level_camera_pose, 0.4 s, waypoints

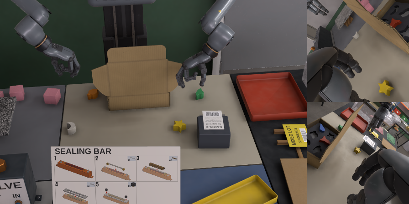R -346 977 1443, 0 100 0, 100 0 2, 28, tips 17 24 124, 25 69 125, 6 69 125, -13 40 67. L 126 1051 1462, -1 98 -21, 100 2 4, 56, tips 16 -11 123, 27 -83 125, 6 -83 124, -13 -40 67. Base. Camera 1256, -1 61 79, 100 2 0
R414744611500600500600500502028t500500500i500500500m500500500r500500500 L531763616499598479600502504056t500500500i500500500m500500500r500500500 B500500500

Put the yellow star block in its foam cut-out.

Ri500501500r500500499 L526761611490598481592502461056
